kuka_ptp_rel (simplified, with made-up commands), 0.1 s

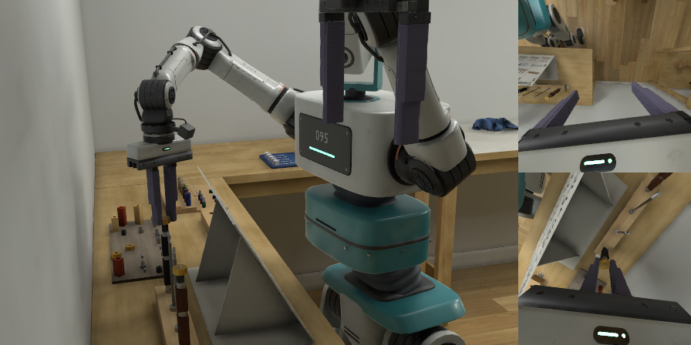R joints 132 28 -126 100 125 -74 129, 447 -144 210, 0 0 -100, 96 28 0, 23. L joints 150 5 112 45 29 115 128, 383 485 508, 0 0 -100, 0 100 0, 128. Torso joints 387. Base. Camera 770 1033 635, -41 -87 -27, -90 43 -2

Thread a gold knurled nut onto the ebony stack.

R: PTP_REL {A1 0.86, A2 -0.40, A3 -1.24, A4 0.11, A5 0.96, A6 0.91, A7 9.36}
R: GRIP(34.5)
L: PTP_REL {A1 0.01, A2 -0.06, A3 0.00, A4 0.02, A5 0.00, A6 0.01, A7 0.02}
